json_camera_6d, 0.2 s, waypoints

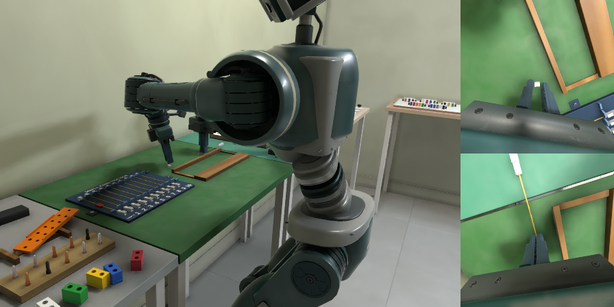R -102 -16 1468, -3 95 31, 84 19 -51, 1. L -206 16 1294, 17 91 39, 40 29 -87, 18. Base. Camera 446, 4 -95 -30
{"right": {"position": [-0.102, -0.016, 1.468], "rotation": [0.542, -0.241, 0.805, 0.839, 0.195, -0.507], "gripper": 0.001}, "left": {"position": [-0.206, 0.016, 1.294], "rotation": [0.901, -0.302, 0.312, 0.399, 0.295, -0.868], "gripper": 0.018}, "base": [0.000, 0.000, 0.000]}

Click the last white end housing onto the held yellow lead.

{"right": {"position": [-0.102, -0.014, 1.469], "rotation": [0.542, -0.241, 0.805, 0.840, 0.195, -0.507], "gripper": 0.000}, "left": {"position": [-0.205, 0.016, 1.294], "rotation": [0.986, -0.049, 0.159, 0.166, 0.310, -0.936], "gripper": 0.018}, "base": [0.000, 0.000, 0.000]}
